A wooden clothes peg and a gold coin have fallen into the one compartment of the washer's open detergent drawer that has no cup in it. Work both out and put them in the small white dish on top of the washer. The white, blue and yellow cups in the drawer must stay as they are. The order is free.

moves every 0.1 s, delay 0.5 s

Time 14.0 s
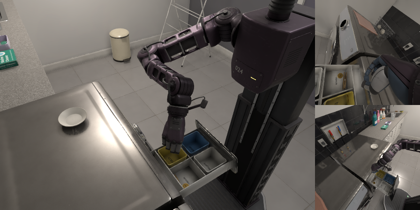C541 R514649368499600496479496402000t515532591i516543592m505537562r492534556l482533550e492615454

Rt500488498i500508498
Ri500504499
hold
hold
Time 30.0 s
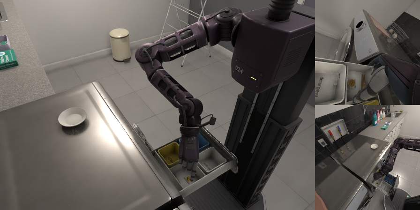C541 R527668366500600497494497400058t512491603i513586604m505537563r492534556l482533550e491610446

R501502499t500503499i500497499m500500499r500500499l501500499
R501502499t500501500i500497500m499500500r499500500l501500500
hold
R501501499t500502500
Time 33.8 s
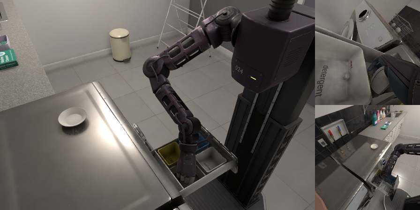C541 R527690366500600496489496401016t513520590i514559591m506537563r491534556l482533550e498623446

Ri501495500
Rt501503500i501495500
R501501500t500499500i500498499m500500499r500500499l500500499
Rt500502499i500496498m500500497r500500497l501500498
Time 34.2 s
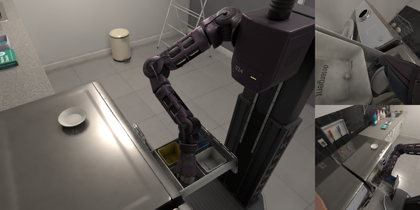C541 R527690366500600496489496401015t513520590i514559591m506537563r491534556l482533550e498624446

hold
Rt501504499i501496499m500500497r500500497l501500498
Rm500500497l500500498
hold
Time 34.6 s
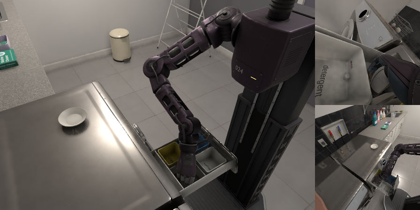C541 R527690366499600496489496401011t514523590i515555592m506537563r491534556l482533550e498624446

Rm500500497r500500498l500500498
R501499499
R501496500
R501492500m500501498r500501498l500501498
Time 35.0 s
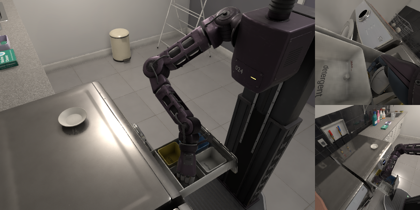C541 R527690366499600496489496401011t514523590i515555591m506537559r492534553l482533548e498624446

R500486500
R501480499
R501471499
R501463499r500501499l500501500
R498457500501501500500e487473498
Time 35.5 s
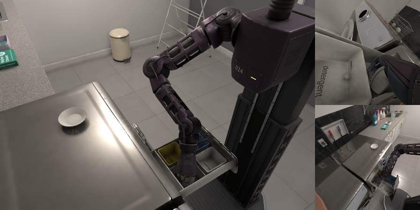C541 R527689366500600496489496401011t515523590i515555592m506537556r492534551l482533546e498623446

R496454501501502500500e486469499
R492451501500504500500e487468502
R487449501500506500500e488466504
R478455503500508500500
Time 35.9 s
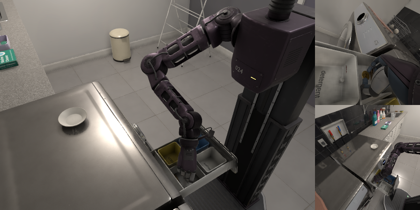C541 R527681366499600496489496401011t515523590i515555592m506538554r492535549l482534544e495620446

R468465505500509500500
R457478507500509500500
R450487509500509500500
R447493511501509500500
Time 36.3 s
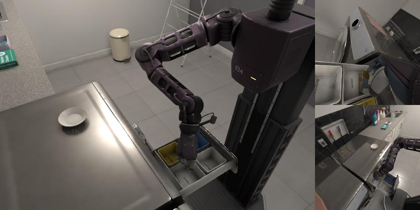C541 R525663366499600496486496401011t515523590i515555592m506538554r492536548l482535544e490608446

R446495514501510500500
R447497518500510501500
R449498521500509501500e501490526
R451499524500509501500
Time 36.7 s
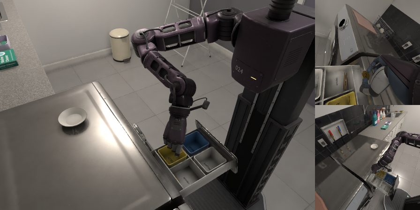C541 R512648368499600496475496403011t515523590i515555592m506538554r492536548l482535544e487597452

R452499526500509500500
R451499527500509500500
R452499527500508501500
R452500527500508501500
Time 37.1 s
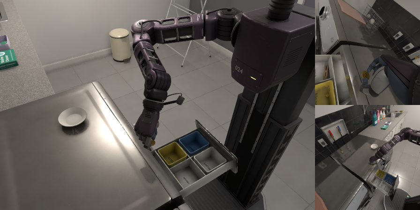C541 R490646374499600497462497408011t515523590i515555592m506538554r492536548l482535544e486593463

R452500527500509500500
R453500526500509500500e501494506
R452499527500509501500e501496504
R452499527500509501500e499499499
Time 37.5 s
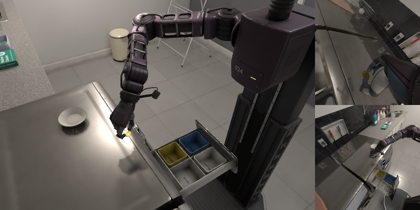C541 R470646384499600497451497413011t515523590i515555592m506538554r492536548l482535544e487591472

R452500527500509501500
R453500526501509501500
R455500525500508501500
R462507521500507500500
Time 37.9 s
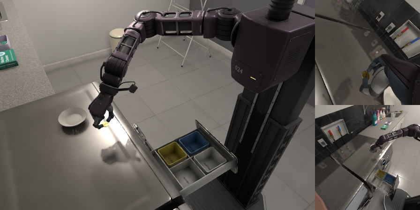C541 R450646395499600497441497419011t515523590i515555592m506538554r492536548l482535544e488589476

R471514517500506500500
R482516510501504501500
R491515506501503501500
R497509502
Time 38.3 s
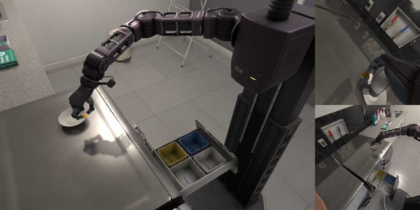C541 R429646406498600497432496427011t515523590i515555592m506538554r492536548l482535544e488590475

hold
hold
hold
hold
